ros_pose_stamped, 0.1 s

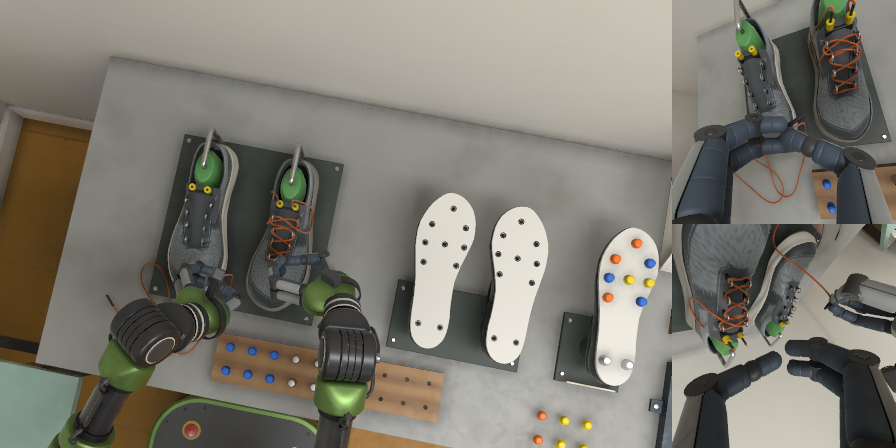R 572 -80 206, 37 79 -49, -62 60 50, 3, tips 0 -11 130, 12 10 131, -12 10 131. L 528 37 171, 54 13 -83, -22 -93 -29, 0, tips 0 5 129, 12 -6 131, -12 -4 130. Base. Camera 489 -206 1452, 13 4 -99, 19 -98 -1
right_pose: {position: {x: 0.5722, y: -0.0802, z: 0.2059}, orientation: {x: -0.222, y: 0.835, z: 0.387, w: 0.322}}
right_gripper: {position: 0.0033}
right_thumb: {thumb_x: 0.0000, thumb_y: -0.0108, thumb_z: 0.1295}
right_index: {index_x: 0.0115, index_y: 0.0096, index_z: 0.1308}
right_middle: {middle_x: -0.0115, middle_y: 0.0096, middle_z: 0.1311}
left_pose: {position: {x: 0.5275, y: 0.0366, z: 0.1715}, orientation: {x: -0.946, y: 0.150, z: -0.265, w: 0.113}}
left_gripper: {position: 0.0000}
left_thumb: {thumb_x: 0.0000, thumb_y: 0.0052, thumb_z: 0.1285}
left_index: {index_x: 0.0115, index_y: -0.0059, index_z: 0.1307}
left_middle: {middle_x: -0.0115, middle_y: -0.0039, middle_z: 0.1296}
base: {forward: 0.0000, left: 0.0000, turn_left: 0.000}

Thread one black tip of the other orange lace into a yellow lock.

right_pose: {position: {x: 0.5784, y: -0.0613, z: 0.1949}, orientation: {x: -0.233, y: 0.836, z: 0.388, w: 0.312}}
right_gripper: {position: 0.0030}
right_thumb: {thumb_x: 0.0000, thumb_y: -0.0108, thumb_z: 0.1300}
right_index: {index_x: 0.0115, index_y: 0.0095, index_z: 0.1309}
right_middle: {middle_x: -0.0115, middle_y: 0.0096, middle_z: 0.1312}
left_pose: {position: {x: 0.5412, y: 0.0714, z: 0.1470}, orientation: {x: -0.941, y: 0.139, z: -0.256, w: 0.171}}
left_thumb: {thumb_x: 0.0000, thumb_y: 0.0024, thumb_z: 0.1270}
left_index: {index_x: 0.0115, index_y: -0.0033, index_z: 0.1287}
left_middle: {middle_x: -0.0115, middle_y: -0.0030, middle_z: 0.1290}
